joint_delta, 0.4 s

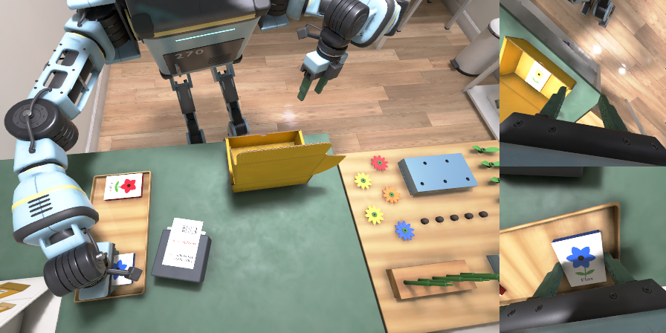R joints 122 33 -97 45 -93 89 -66, 666 -412 22, -5 -16 -99, 98 -21 -2, 74. L joints 114 61 -57 131 -77 101 -95, 397 241 171, 9 -16 -98, -24 95 -18, 60. Torso joints 329. Base. Camera 785 -102 707, -38 17 -91, 33 94 4

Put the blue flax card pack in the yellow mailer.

R564556511651504560520498 L500499500499500500501500
